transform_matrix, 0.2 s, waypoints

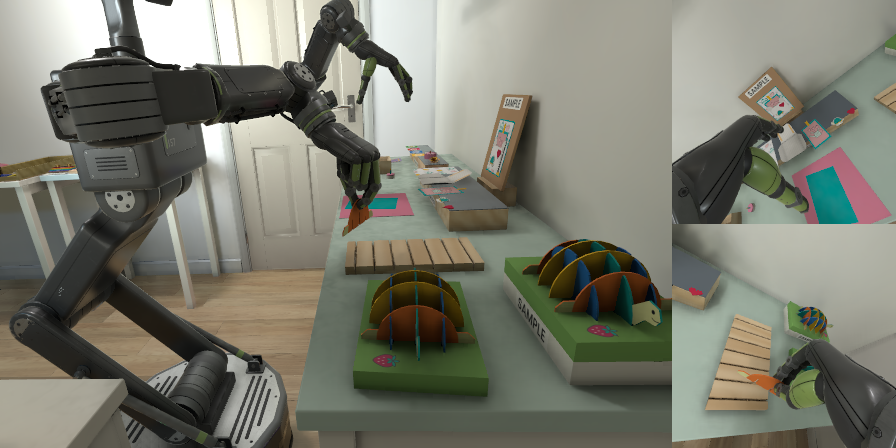R 512 -230 128, 1 0 -100, 93 -38 1, 0, tips 15 39 124, 23 51 126, 6 51 125, -9 41 58, -21 40 53. L 575 133 286, 0 0 -100, -100 0 0, 96, tips 15 12 123, 21 -106 124, 4 -106 125, -13 -107 122, -28 -104 102. Camera 525 -885 312, -8 94 -33, 100 7 -7
right matrix: 0.378 0.926 0.014 0.512 0.926 -0.378 -0.002 -0.230 0.003 0.014 -1.000 0.128; gripper: 0.000; thumb: 0.015 0.039 0.124; index: 0.023 0.051 0.126; middle: 0.006 0.051 0.125; ring: -0.009 0.041 0.058; little: -0.021 0.040 0.053
left matrix: 0.000 -1.000 -0.003 0.575 -1.000 0.000 0.001 0.133 -0.001 0.003 -1.000 0.286; gripper: 0.096; thumb: 0.015 0.012 0.123; index: 0.021 -0.106 0.124; middle: 0.004 -0.106 0.125; ring: -0.013 -0.107 0.122; little: -0.028 -0.104 0.102

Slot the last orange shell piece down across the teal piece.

right matrix: 0.519 0.855 0.016 0.519 0.855 -0.518 -0.016 -0.247 -0.005 0.022 -1.000 0.135; thumb: 0.017 0.053 0.118; index: 0.021 0.043 0.122; middle: 0.006 0.045 0.122; ring: -0.010 0.042 0.056; little: -0.021 0.041 0.052
left matrix: 0.000 -1.000 -0.002 0.575 -1.000 0.000 0.002 0.134 -0.002 0.002 -1.000 0.286
